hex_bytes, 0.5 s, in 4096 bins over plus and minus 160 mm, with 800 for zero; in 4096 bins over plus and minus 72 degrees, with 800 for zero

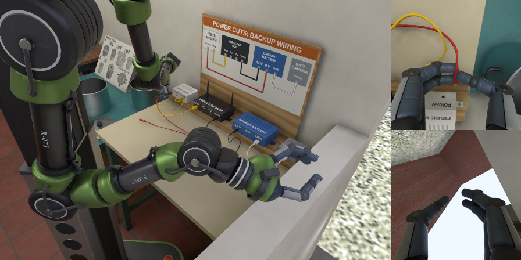R 244 406 407, 95 8 30, -22 -53 82, 22, tips 0 -20 146, 12 19 147, -12 19 147. L -168 797 1348, -5 100 -5, -67 0 74, 0, tips 0 9 124, 12 -8 130, -12 -9 130. Base. Camera 865, 1 61 80, 100 -2 0

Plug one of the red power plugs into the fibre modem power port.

8007FD805800800800D2F8008008008008008008008008006BB70F8847FE805819FFF800800800800800800800800800800800800
